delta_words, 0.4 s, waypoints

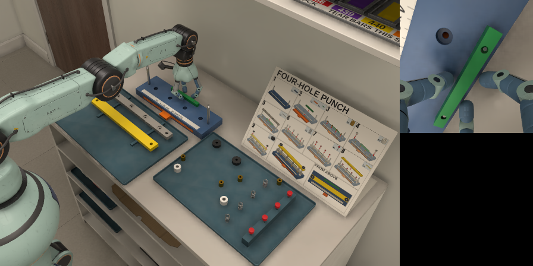R -54 1078 1224, 1 100 0, 72 -1 69, 34, tips 0 -25 146, 22 13 146, -22 13 146. Base. Camera 1125, 0 73 69, 100 0 0

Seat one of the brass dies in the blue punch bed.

R right 14 up 39 near 22 ccw 3 close 10t500504500i496497500m504497500
